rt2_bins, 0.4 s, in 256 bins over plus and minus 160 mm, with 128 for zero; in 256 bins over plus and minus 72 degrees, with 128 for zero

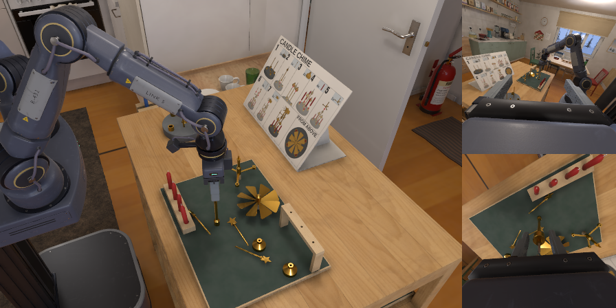R 476 -420 155, 1 -1 -100, 34 94 0, 41. L 286 293 460, 36 -93 -9, -92 -37 12, 110. Base. Camera 260 -1010 827, 30 68 -66, 91 -42 -1

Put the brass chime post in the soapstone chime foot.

0 128 128 128 128 128 128 171 128 128 128 128 128 128 0 128 128 128
